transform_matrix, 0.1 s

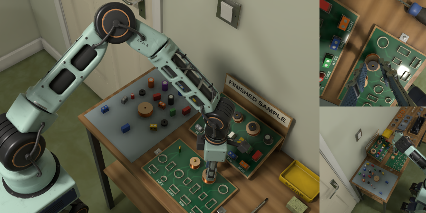R 465 -257 68, 0 0 -100, -72 -69 0, 33. Base. Camera -57 -614 1131, 42 48 -77, 74 -67 -1
matrix: 0.695 -0.719 -0.001 0.465 -0.719 -0.694 -0.002 -0.257 0.001 0.002 -1.000 0.068; gripper: 0.033
base: 0.000 0.000 0.000

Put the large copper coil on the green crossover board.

matrix: 0.716 -0.698 0.000 0.465 -0.698 -0.716 -0.002 -0.251 0.001 0.002 -1.000 0.080
